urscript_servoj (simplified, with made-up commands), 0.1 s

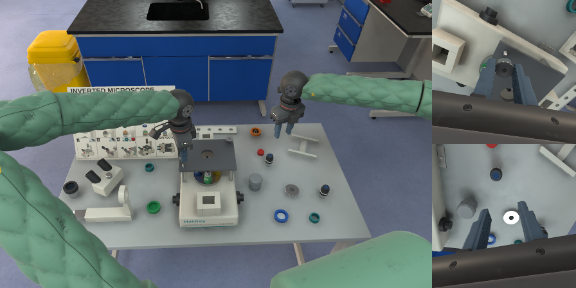R joints 117 34 -112 101 -70 80 40, 772 -96 202, 0 0 -100, 37 -93 0, 40. L joints -34 137 36 118 120 -67 154, 666 266 214, 0 0 -100, 97 25 0, 25. Torso joints 578. Camera -24 206 950, 71 -5 -71, -6 -100 2
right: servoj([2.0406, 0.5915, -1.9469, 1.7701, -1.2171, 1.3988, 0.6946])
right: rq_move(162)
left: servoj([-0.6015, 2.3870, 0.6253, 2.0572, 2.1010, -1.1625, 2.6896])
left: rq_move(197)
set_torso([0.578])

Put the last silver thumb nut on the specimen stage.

left: servoj([-0.6059, 2.3879, 0.6216, 2.0599, 2.0954, -1.1546, 2.6923])
left: rq_move(225)
